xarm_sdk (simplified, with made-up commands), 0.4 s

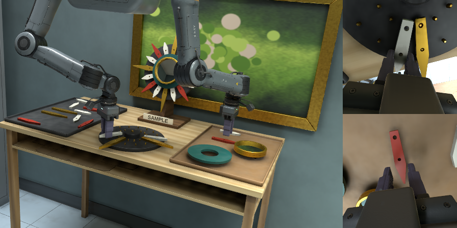R 343 -389 856, 0 0 -100, 100 0 0, 31. L 26 26 845, 0 0 -100, -49 -87 0, 23. Base. Camera -1137 -743 1358, 88 38 -28, 41 -91 9
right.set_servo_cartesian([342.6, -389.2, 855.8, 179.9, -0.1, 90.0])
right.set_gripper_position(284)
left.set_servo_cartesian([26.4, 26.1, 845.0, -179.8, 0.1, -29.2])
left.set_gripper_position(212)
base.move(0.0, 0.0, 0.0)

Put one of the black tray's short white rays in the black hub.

right.set_servo_cartesian([344.2, -389.3, 839.8, 179.9, -0.1, 90.0])
left.set_servo_cartesian([27.3, 26.7, 841.7, -179.8, 0.1, -29.7])
left.set_gripper_position(123)
